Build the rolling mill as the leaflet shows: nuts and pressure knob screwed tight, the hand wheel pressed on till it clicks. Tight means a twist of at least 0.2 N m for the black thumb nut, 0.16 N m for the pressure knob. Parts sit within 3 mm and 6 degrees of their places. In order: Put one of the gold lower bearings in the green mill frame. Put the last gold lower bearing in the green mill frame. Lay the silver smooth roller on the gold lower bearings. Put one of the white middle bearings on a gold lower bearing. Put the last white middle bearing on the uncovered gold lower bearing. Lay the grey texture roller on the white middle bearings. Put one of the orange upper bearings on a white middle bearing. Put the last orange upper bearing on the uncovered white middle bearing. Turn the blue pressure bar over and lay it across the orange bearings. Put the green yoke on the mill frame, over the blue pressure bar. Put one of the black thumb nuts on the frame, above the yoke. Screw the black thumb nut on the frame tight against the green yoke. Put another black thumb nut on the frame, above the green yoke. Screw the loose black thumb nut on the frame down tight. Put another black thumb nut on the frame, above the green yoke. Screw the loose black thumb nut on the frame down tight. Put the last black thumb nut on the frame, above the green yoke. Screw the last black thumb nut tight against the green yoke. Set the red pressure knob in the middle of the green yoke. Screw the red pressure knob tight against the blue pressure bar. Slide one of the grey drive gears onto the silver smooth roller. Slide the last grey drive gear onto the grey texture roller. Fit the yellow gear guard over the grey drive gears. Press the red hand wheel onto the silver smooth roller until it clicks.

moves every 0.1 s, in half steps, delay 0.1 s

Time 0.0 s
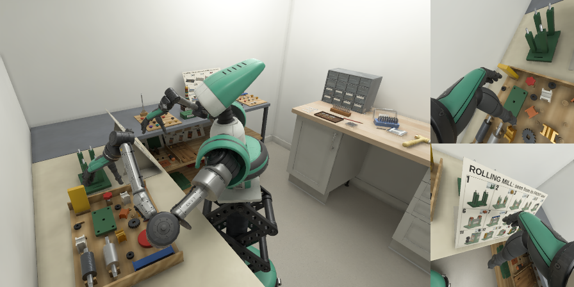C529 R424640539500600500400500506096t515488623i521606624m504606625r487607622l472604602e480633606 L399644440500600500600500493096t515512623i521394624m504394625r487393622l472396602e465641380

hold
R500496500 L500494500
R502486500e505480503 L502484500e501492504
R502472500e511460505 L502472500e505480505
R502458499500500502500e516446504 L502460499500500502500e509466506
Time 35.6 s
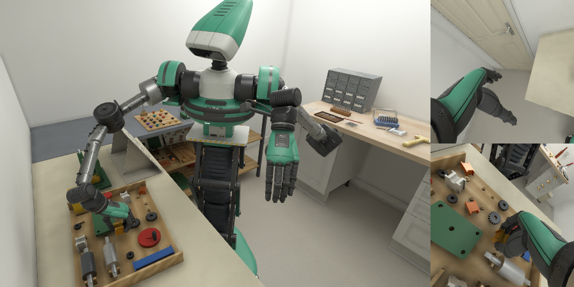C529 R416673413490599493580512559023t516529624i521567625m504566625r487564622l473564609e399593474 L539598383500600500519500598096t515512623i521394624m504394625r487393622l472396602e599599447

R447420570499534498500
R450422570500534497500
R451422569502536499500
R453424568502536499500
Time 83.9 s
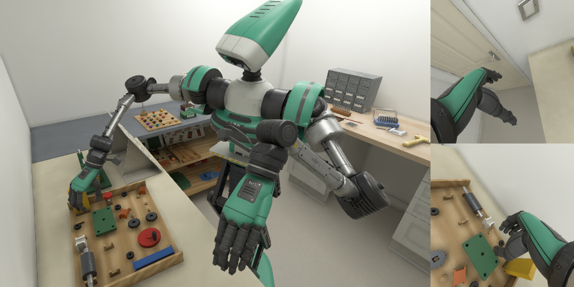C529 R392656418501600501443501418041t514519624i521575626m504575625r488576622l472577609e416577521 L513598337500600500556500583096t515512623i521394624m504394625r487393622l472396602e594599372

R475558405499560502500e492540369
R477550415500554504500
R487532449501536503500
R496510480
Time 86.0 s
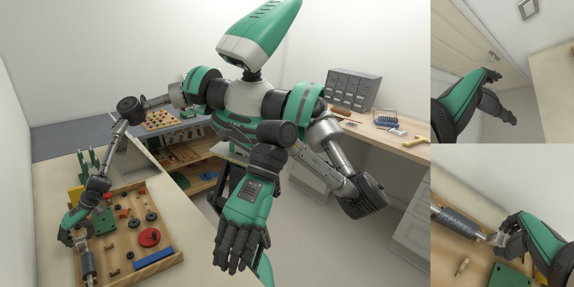C529 R387677398501600500414501449041t514519624i521575626m504575625r488576622l472577609e416591489 L513598337500600500556500583096t515512623i521394624m504394625r487393622l472396602e593599372

R499516502
hold
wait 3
Rt501506500i500493500m500495500r500494500l500495500
Rt501512500i500488500m500489500r500489500l500490500
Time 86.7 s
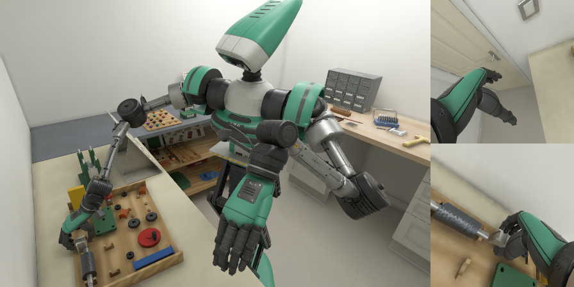C529 R387680399501600500414501449041t514519624i521575626m504575625r488576622l472577609e417593488 L513598337500600500556500583096t515512623i521394624m504394625r487393622l472396602e593599372

Rt500512500i500488499m500489500r500488500l500489500
Rt500504500m500495500r500495500l500495500
Rt500506498m500500499r500495500l500494500
Rt502521493i500490497m500497498r500498499
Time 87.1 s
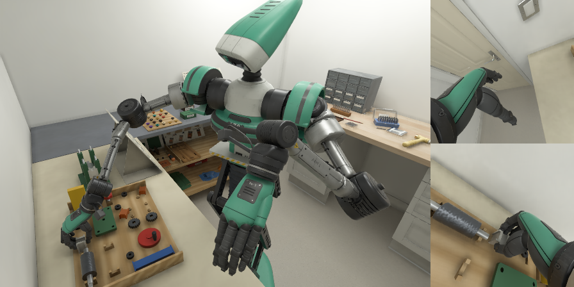C529 R387680399501600500414501449026t515525625i521565626m504566626r488565622l472567609e417593488 L513598337500600500556500583096t515512623i521394624m504394625r487393622l472396602e593599372

Rt503533487i500483494m500494497r500496499
Rt503535486i499481493m500492497r500495498
Ri499479493m500490497l500499500
Ri499478492
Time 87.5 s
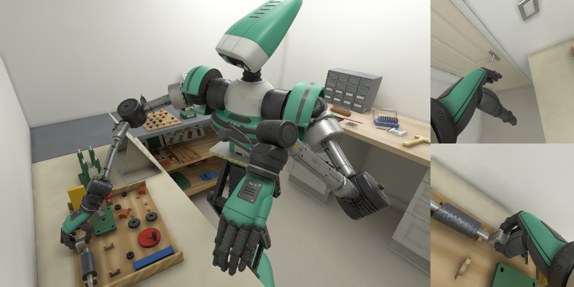C529 R387680399501600500414501449023t516528624i522566626m504566625r487563622l472562609e417593488 L513598337500600500556500583096t515512623i521394624m504394625r487393622l472396602e593599372

R500496500i499478492
R500488500m500489496r501499500
R500468500
R501446498
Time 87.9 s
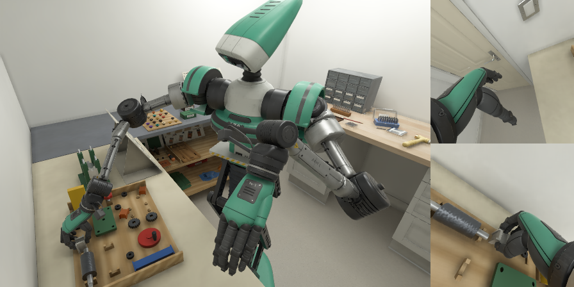C529 R387680399501600500414501449023t515528624i522566626m504567625r487560621l472562609e417593488 L513598337500600500556500583096t515512623i521394624m504394625r487393622l472396602e593599372

R500446500e491472514
R502470501
R500490500
hold
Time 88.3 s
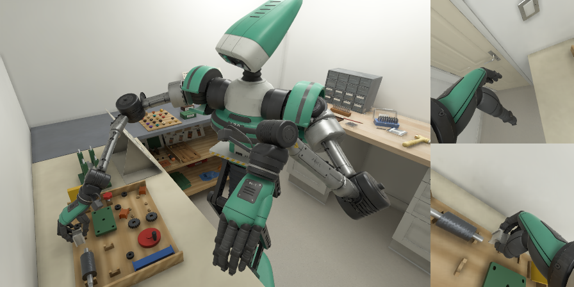C529 R387670399501600500414501449023t515529624i522566626m504567625r488561621l472562609e415588490 L513598337500600500556500583096t515512623i521394624m504394625r487393622l472396602e594599372

hold
hold
hold
R489470532499514502500
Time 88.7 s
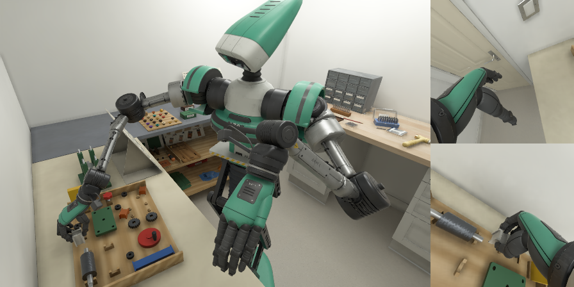C529 R387670398501600500414501449023t515529624i522566626m504567625r488561621l472562609e415588490 L513598337500600500556500583096t515512623i521394624m504394625r487393622l472396602e594599372

R477440562499528502500
R470424576499534502500
R471424577500536500500
R470424576500536500500
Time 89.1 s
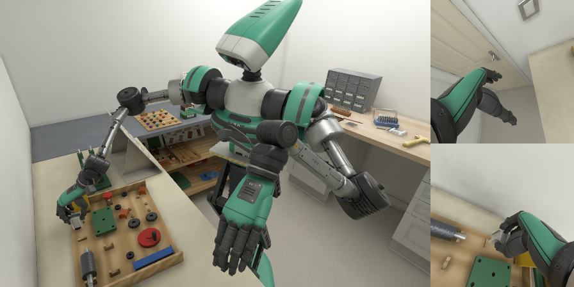C529 R382659410500600499406499466023t515529624i522566626m504567625r488561621l472562609e414584499 L513598337500600500556500583096t515512623i521394624m504394625r487393622l472396602e594599372

R470426576503536499500
R470428579503536499500
R469434583502536501500
R466450588502536501500
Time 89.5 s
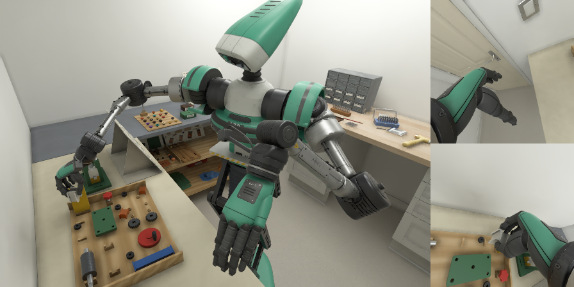C529 R376644426499600500400499492023t515529624i522566626m504567625r488561621l472562609e414579511 L513598337500600500556500583096t515512623i521394624m504394625r487393622l472396602e594599372

R465464590500536500500t504532487m501488495
R463480593500534500500
R462490597502534501500
R461496599502534501500
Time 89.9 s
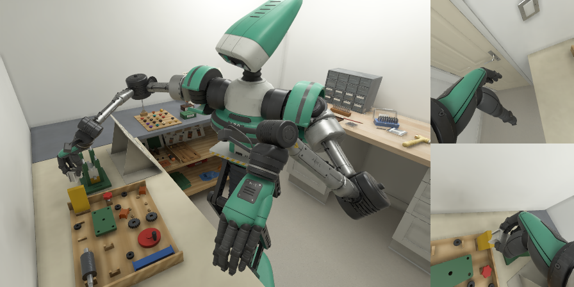C529 R368637445498600500401499517023t516528624i522566626m505567625r488560621l472562609e416575522 L513598337500600500556500583096t515512623i521394624m504394625r487393622l472396602e594599372

R460498601502534501500
R461500599502534501500
R463500600502534501500
R463498600500534500500
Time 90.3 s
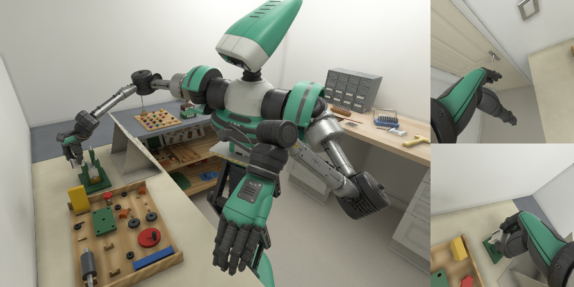C529 R359637466498600501409498541023t516528624i522566626m505567625r488560621l472562609e420573531 L513598337500600500556500583096t515512623i521394624m504394625r487393622l472396602e594599372

R461498599500536500500
R459498602502536501500i498477491
R458500604502536501500
R458498604502536501500
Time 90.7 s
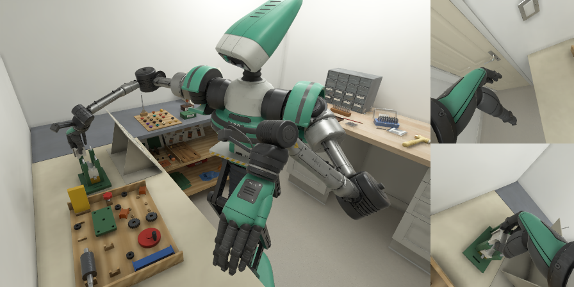C529 R351637487498600502422498563023t516528624i522566626m505567625r488560621l472562609e423571536 L513598337500600500556500583096t515512623i521394624m504394625r487393622l472396602e594599372

R461500599502534501500
R465506590502530501500
R473512574502526501500
R483510543
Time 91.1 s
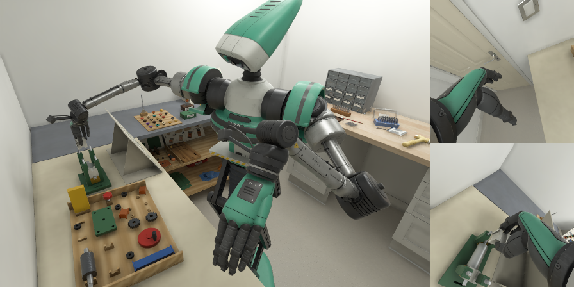C529 R343638507499600503439497579023t516528624i522565626m505567625r488560621l472562609e424570538 L513598337500600500556500583096t515512623i521394624m504394625r487393622l472396602e594599372

R493504514501506503500
hold
hold
hold
